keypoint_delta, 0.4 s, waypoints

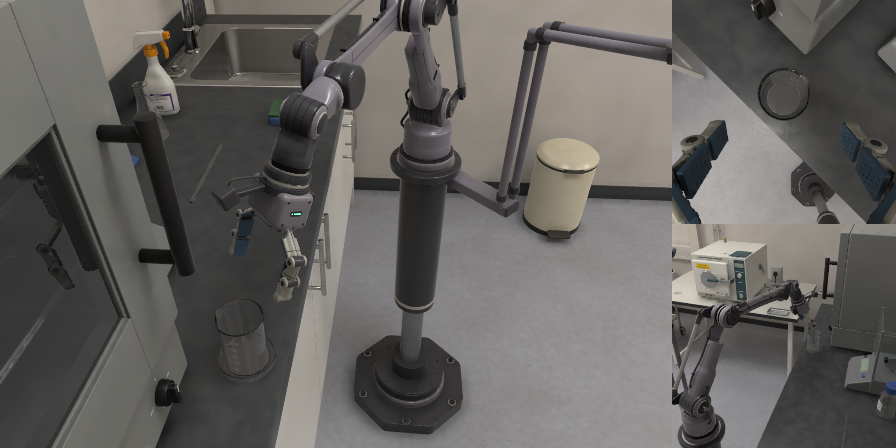R -127 540 566, -32 91 -25, -61 0 79, 106. Camera 695, -2 62 78, 100 3 0

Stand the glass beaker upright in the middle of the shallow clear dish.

R503488502499500500499500500
